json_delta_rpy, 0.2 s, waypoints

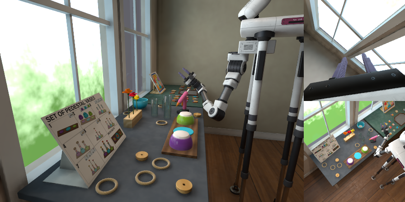R 678 -105 1107, 76 12 64, 42 66 -62, 45. Base. Camera 194 1424 1255, 44 -86 -26, -89 -45 0

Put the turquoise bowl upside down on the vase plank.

{"arm": {"position": {"x": -0.4, "y": 0.7, "z": 0.4}, "rotation": {"roll": -0.6, "pitch": 0.4, "yaw": 0.0}}, "base": {"forward": 11.3, "left": -16.6, "turn_left": 0.1}}
